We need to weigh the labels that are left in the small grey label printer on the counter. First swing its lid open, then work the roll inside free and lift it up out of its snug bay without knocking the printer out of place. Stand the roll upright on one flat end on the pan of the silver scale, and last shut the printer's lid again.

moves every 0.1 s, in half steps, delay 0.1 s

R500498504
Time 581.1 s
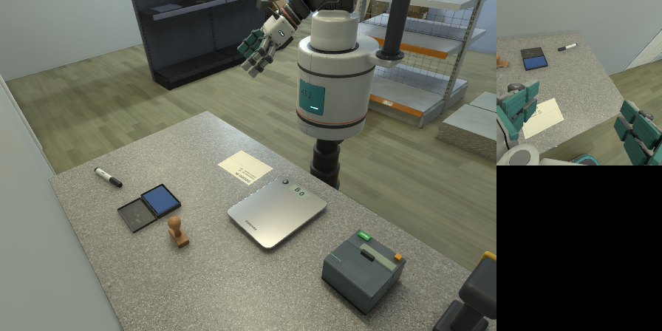C539 R491584471425565493489498599120e563455534

R490498497500496500500
R476500488498488501500
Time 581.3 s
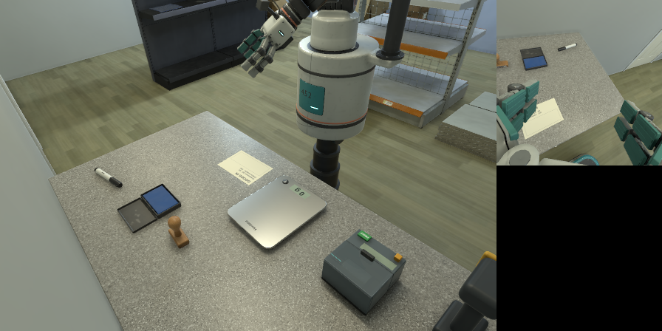C539 R490584471425565493489498599120e563455534

R456504477498480501500
R440508464498472501495
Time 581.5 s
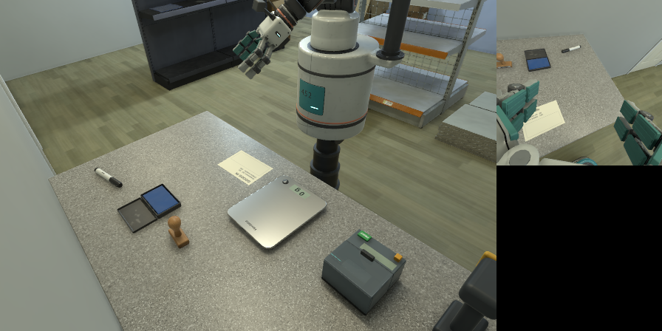C539 R487585468425565488483498599120e562455533

R443512443499470503500
R456516423499470503500
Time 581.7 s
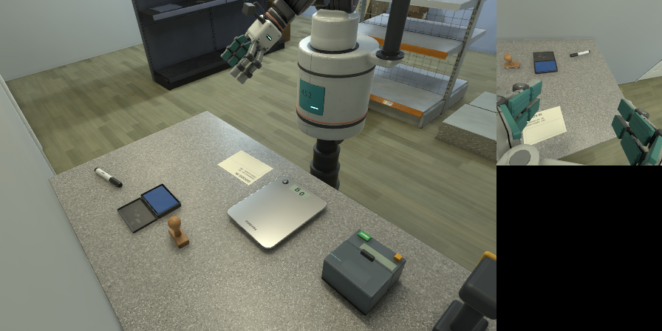C539 R480586463427565480472499596115e559456530

R476520406497472503497
R491520402497478503494
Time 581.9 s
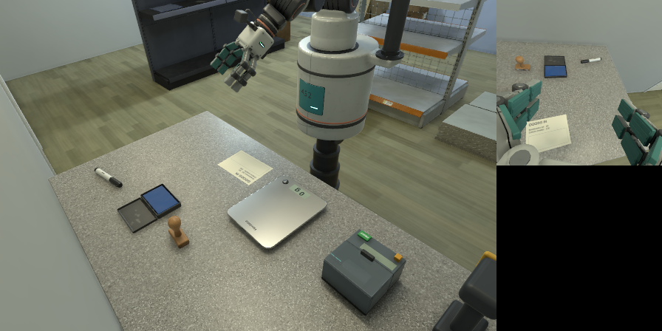C539 R475589453429564471461499592113e554457524

R506520403496482501500
R519518402496484501500
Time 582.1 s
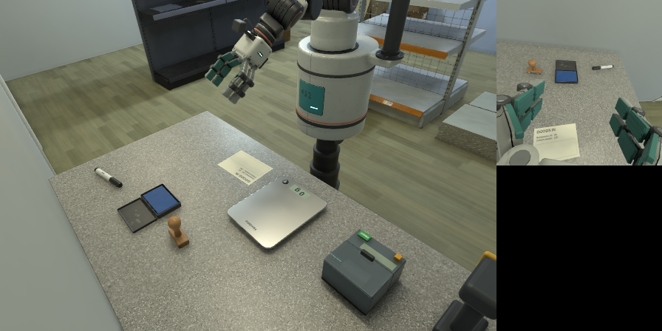C539 R475591442430563465454499589109e550460516

R527518405497486503500
R534518407496488501495
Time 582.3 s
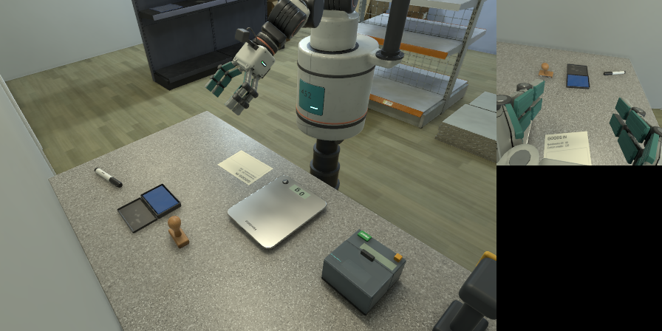C539 R477593431432562461450499586109e548463509

R539518409496490501500
R544516411496492501500
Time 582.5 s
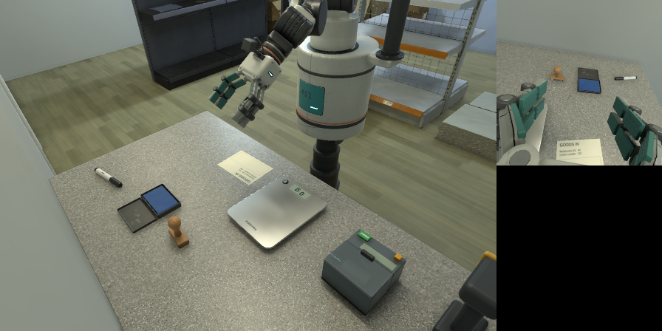C539 R481596420433561457446500584104e548466503

R550516415496492501500
R554514418498492501496
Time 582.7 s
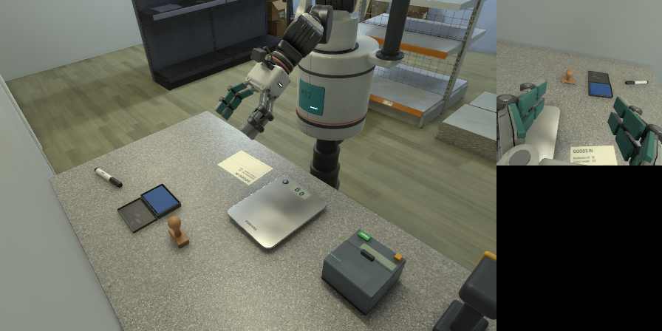C539 R486598410434560455444500583104e549469496

R560514422498492501500
R565514425496494501500
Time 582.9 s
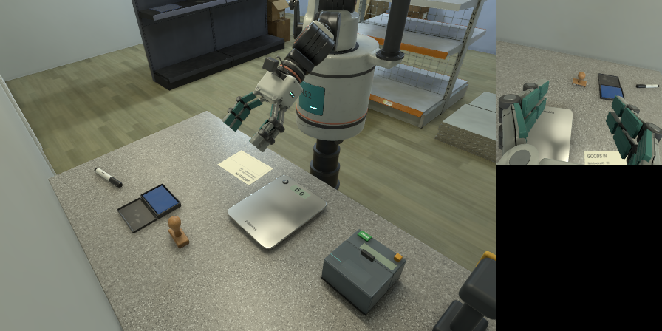C539 R492600400435559453442500581100e551472491

R568514428496494501497
R571514431498494501495
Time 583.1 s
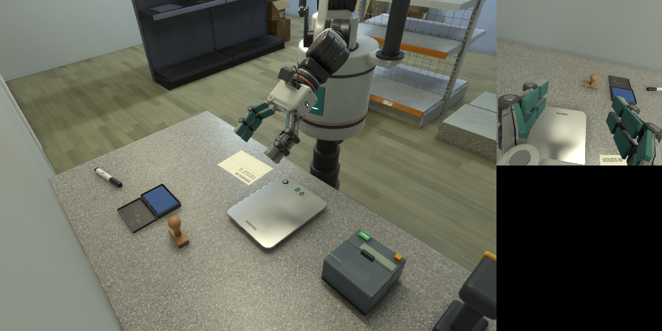C539 R500602392435558451440500580097e554475485

R575514434499494503500
R576514437497494503500
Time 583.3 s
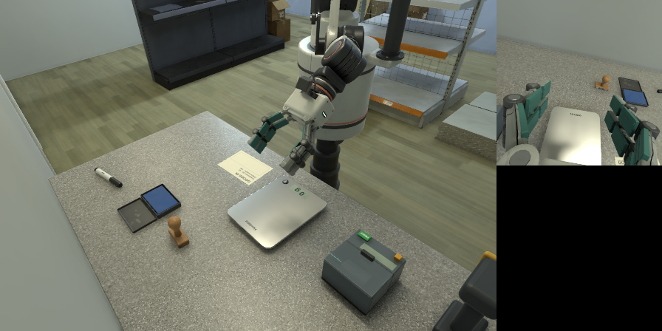C539 R508604384436558450438500579095e557479481

R580512440496494501500
R581512444498494501497
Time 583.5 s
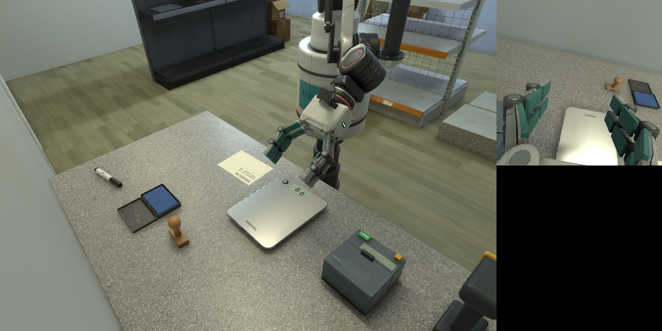C539 R516606376436556448437500578095e562482476

R584512447498494501500
R586512451498494501500
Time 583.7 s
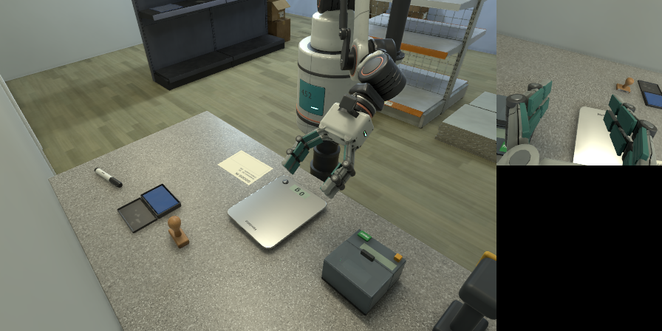C539 R526608370437555446435500576092e566485473

R589512454498494501500
R591512457499494503500
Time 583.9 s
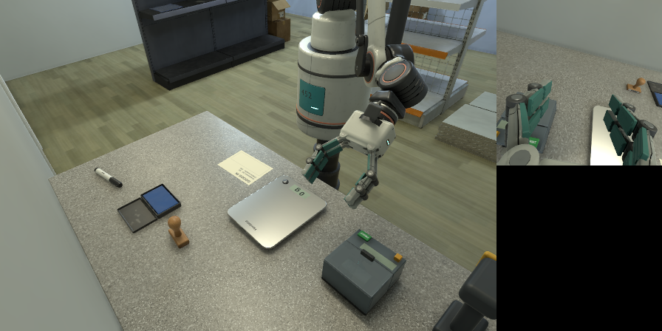C539 R535610364437555445434500575092e571488470

R588512463
R580510468498496501500
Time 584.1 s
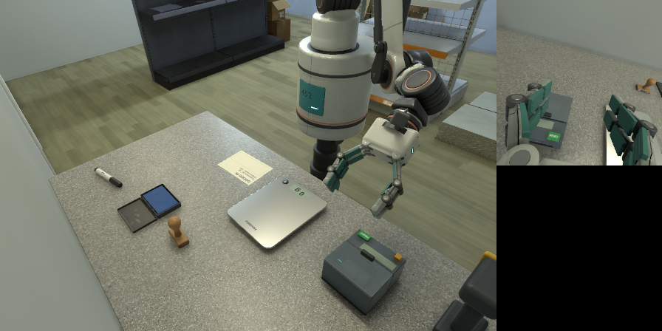C539 R546611359438554443433500574092e576491467

R564506477498496501500
R544504487498496501500
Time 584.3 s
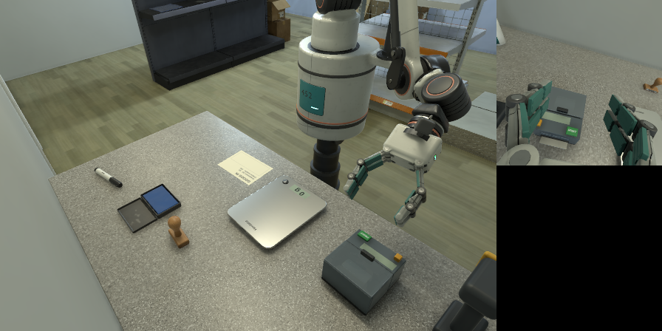C539 R554613355438553442432500573092e581495465

R523500493
R508498499
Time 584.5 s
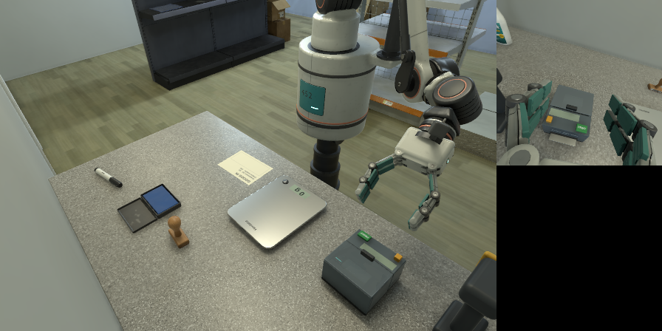C539 R558613354439553441431500572092e584496465

hold
R500496504
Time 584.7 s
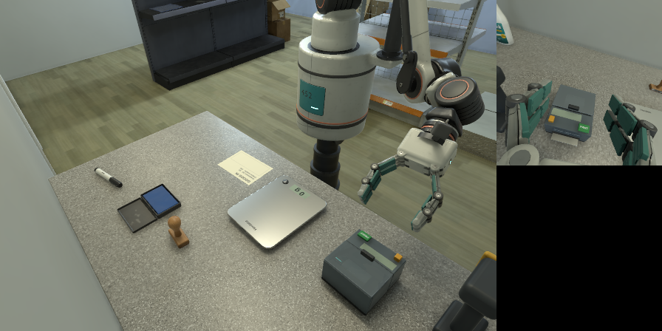C539 R559614353439553441431500572092e584497464

hold
hold
hold
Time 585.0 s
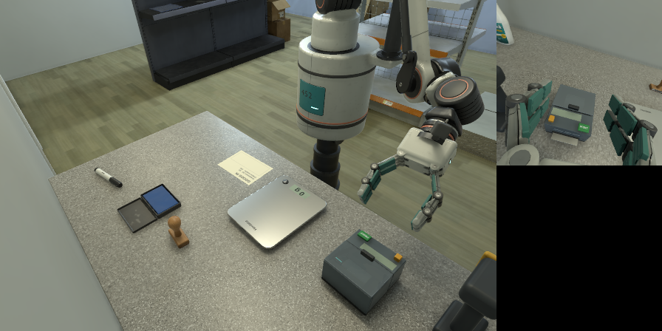C539 R559613353439553441431500572092e584497464

R500492504
hold
hold
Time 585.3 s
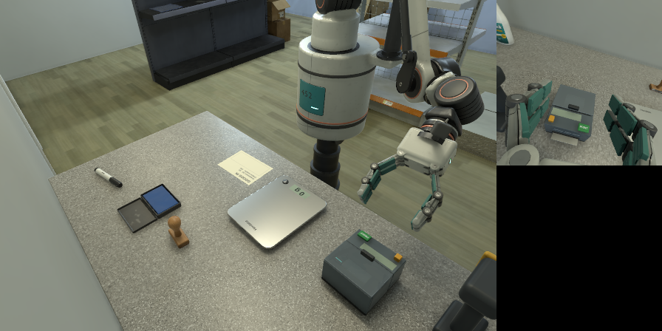C539 R559613353439553441431500572092e584496465

R500496504
hold
hold
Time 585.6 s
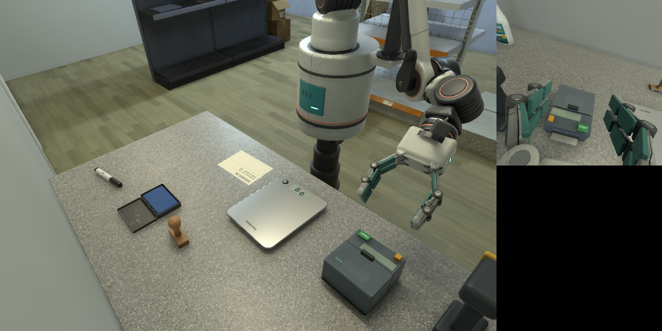C539 R559613354439553441431500572092e584496465

R501504502e500514496
R501520502e500530496
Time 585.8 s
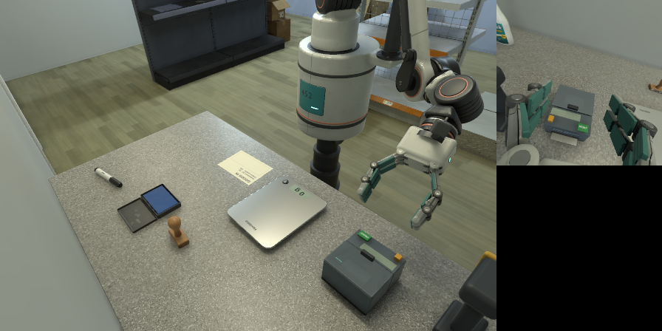C539 R559613354439553441431500572092e584496465

R501534502e500544496
R500540504e501548497
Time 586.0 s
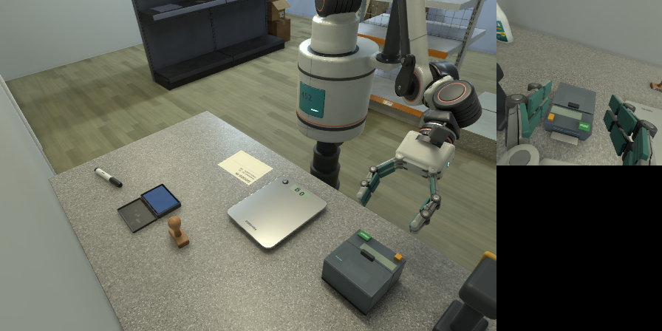C539 R559617354439553441431500572092e584499465

R500534504e501544497
R500522504e501532497
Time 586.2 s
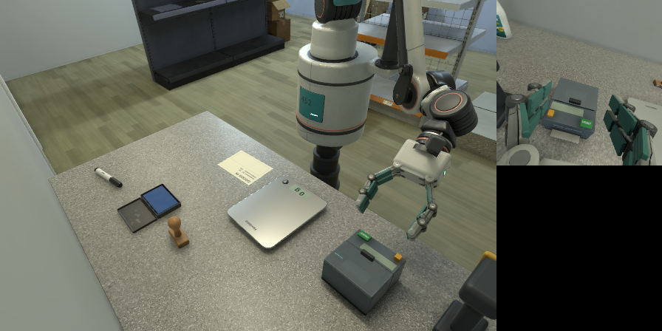C539 R559622354439553441431500572092e584504465

hold
R501498502
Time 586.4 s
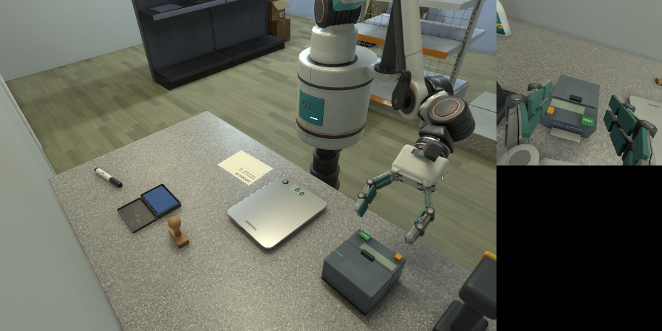C539 R558624354439553441431500572092e584507465

hold
hold
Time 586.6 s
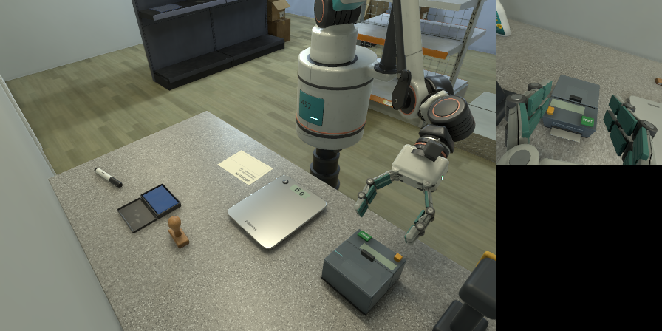C539 R559624354439553441431500572092e584507465

hold
R491502493500504500484
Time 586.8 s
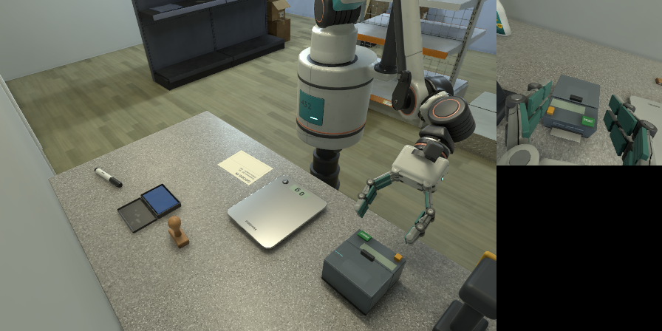C539 R559624354439553441431500572092e584507465

R479510480500506500460
R471518471500508500500
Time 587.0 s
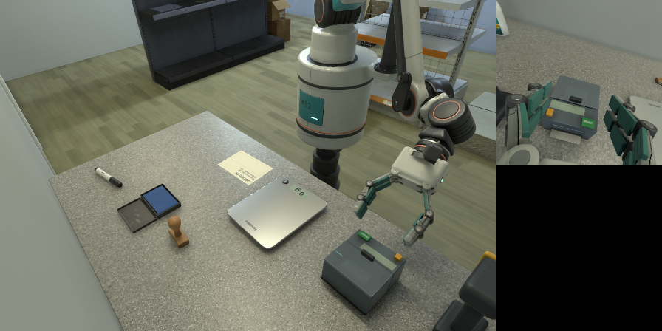C539 R557625352438553442432500573092e584508464

R468522468500510500460
R476522477498506501468
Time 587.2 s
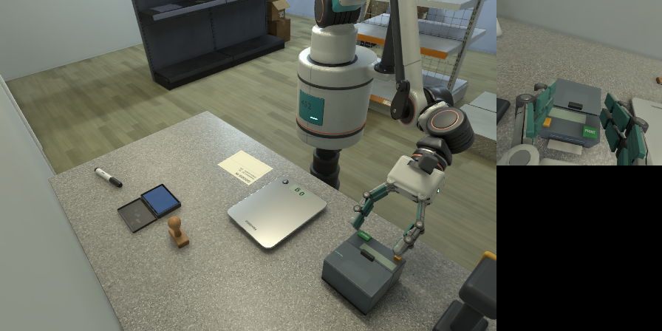C539 R554627348436553445434500576068e583511462

R487518490
R496508500499500498500
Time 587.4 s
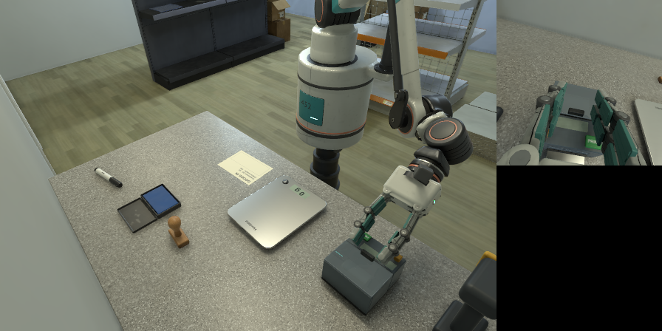C539 R551630346435553445436500577048e582515459

hold
R500496504500500500500
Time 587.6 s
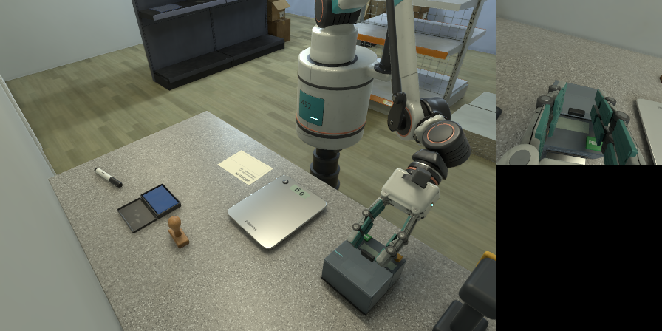C539 R551631345435553446436500577048e581517458

R501496504500500500460
R501496502500500500460
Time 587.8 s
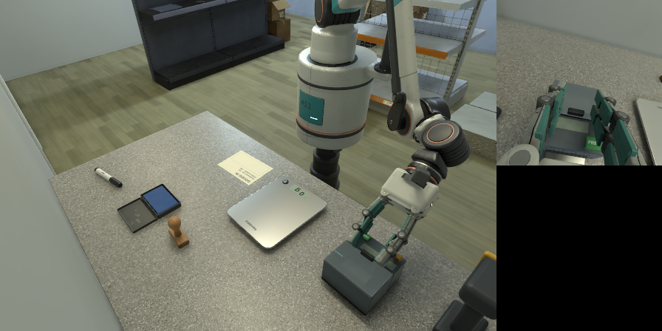C539 R551631346435553446436500577045e581517458

R501496502500500500463
hold
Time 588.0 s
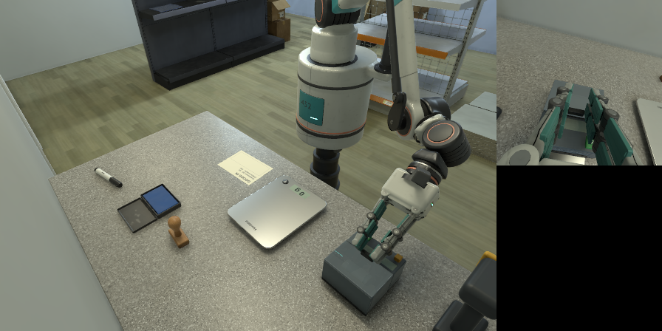C539 R551631346435553446436500577027e581517458

hold
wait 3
R499494503503500497500
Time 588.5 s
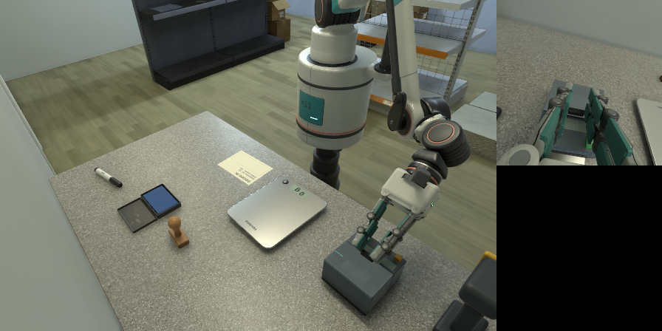C539 R551631346435553446436500577027e581517458

R498490501506500493500
R496486500512500487500
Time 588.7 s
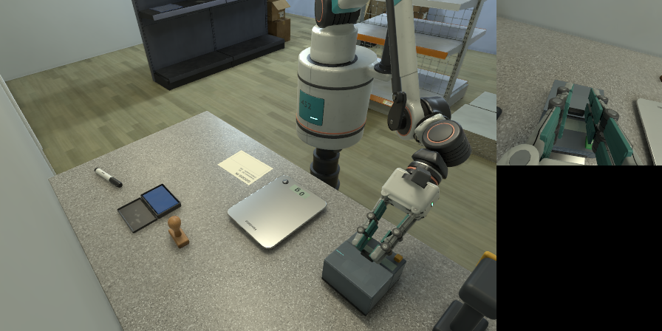C539 R551631345436554446436500577027e581516458

R492482497516500481500
R489480494519500477500
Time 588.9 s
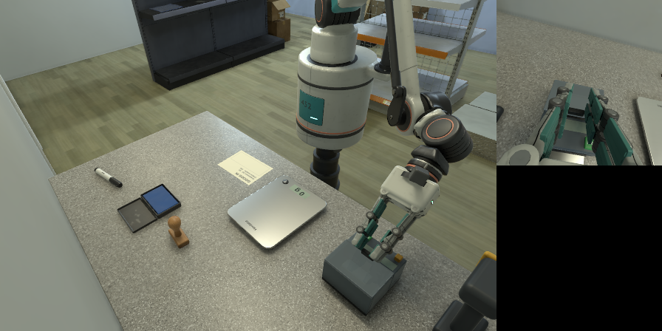C539 R550630345439560449436500577027e579513460

R486478493520500475500
R486476493520500475500
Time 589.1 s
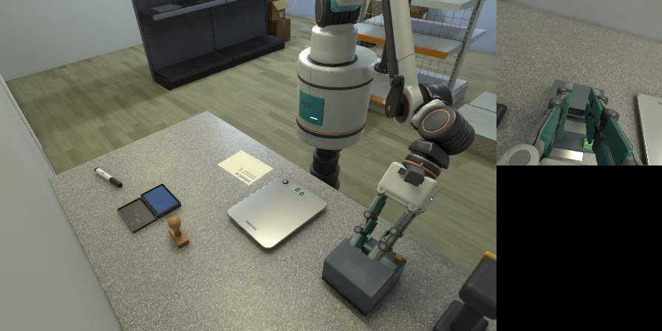C539 R549628344445570454436500577027e576510462

R486476491520500475500
R485476489522500474500
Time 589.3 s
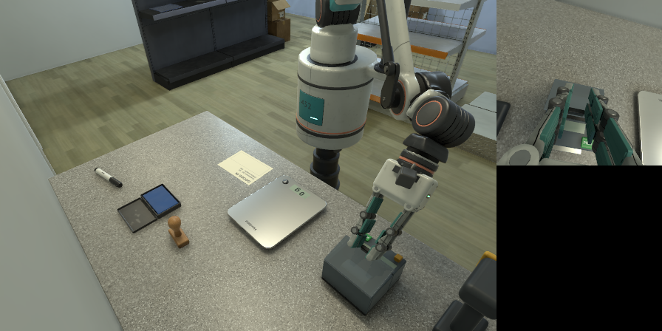C539 R548626343453580461436500577027e573508463

R483478490522500474500
R481480490520500475500
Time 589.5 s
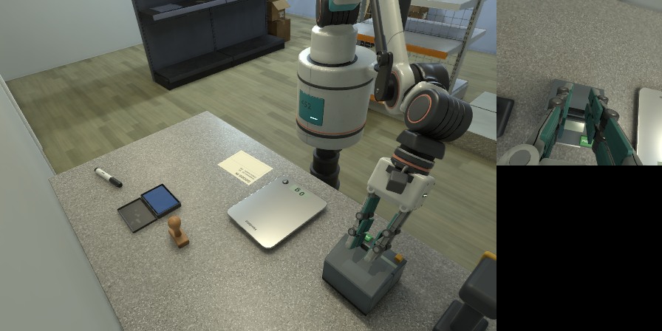C539 R546624341463588470436500577027e569508463

R480484488520500475500
R481486486520500475500
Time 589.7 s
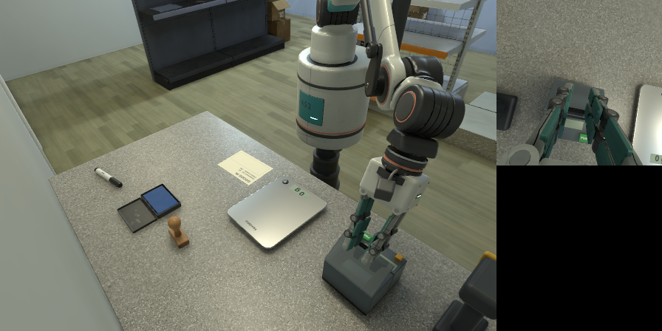C539 R544623340473594478436500577027e566510461

R482488488517500478500
R484490491514500481500
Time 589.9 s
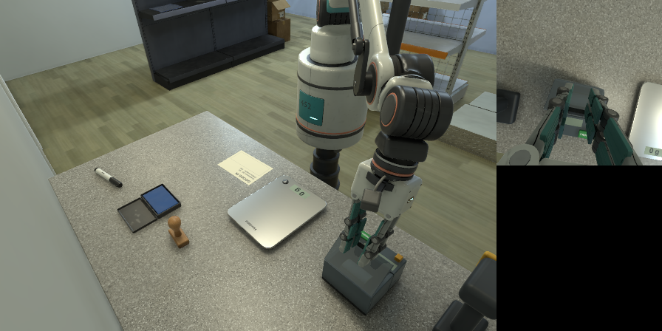C539 R542621338484598486436500577027e562515459

R487492494511500485500
R490492497509500490500
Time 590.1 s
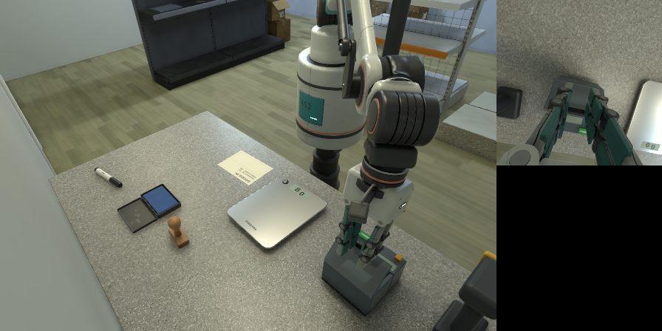C539 R540621337492599493436500577027e559520456

R496496500504498494519
R498496501501500497500
